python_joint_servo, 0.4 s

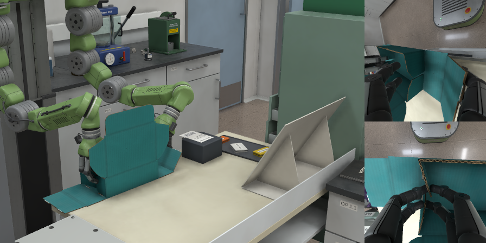R joints -13 -6 40 78 125 141 49, 486 -109 864, 5 0 -100, 2 100 0, 0, tips 19 1 141, 18 15 143, -18 4 142, -18 -10 142. L joints 17 -5 46 59 160 148 20, 477 162 878, -7 -64 -76, 6 76 -65, 102, tips 19 59 147, 18 -59 146, -18 -59 147, -18 58 147. Torso joints 735. Base. Camera 1729 -1087 1607, -62 71 -33, 75 66 0
right.servo_j([-0.221, -0.103, 0.692, 1.369, 2.175, 2.463, 0.855])
right.gripper.move(0.000)
right.move_thumb(0.019, 0.001, 0.141)
right.move_index(0.018, 0.015, 0.143)
right.move_middle(-0.018, 0.004, 0.142)
right.move_ring(-0.018, -0.010, 0.142)
left.servo_j([0.296, -0.081, 0.799, 1.034, 2.796, 2.580, 0.349])
left.gripper.move(0.102)
left.move_thumb(0.019, 0.059, 0.147)
left.move_index(0.018, -0.059, 0.146)
left.move_middle(-0.018, -0.059, 0.147)
left.move_ring(-0.018, 0.058, 0.147)
torso.move(0.735)
base.move(0.000, 0.000, 0.000)

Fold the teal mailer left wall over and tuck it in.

right.servo_j([-0.236, -0.129, 0.659, 1.430, 2.207, 2.392, 0.914])
right.move_thumb(0.019, 0.009, 0.137)
right.move_index(0.018, 0.010, 0.142)
right.move_middle(-0.018, -0.008, 0.135)
right.move_ring(-0.018, 0.003, 0.137)
left.servo_j([0.212, -0.133, 0.932, 1.072, 2.678, 2.742, 0.384])
left.gripper.move(0.064)
left.move_thumb(0.019, 0.050, 0.147)
left.move_index(0.018, -0.044, 0.146)
left.move_middle(-0.018, -0.044, 0.147)
left.move_ring(-0.018, 0.044, 0.146)
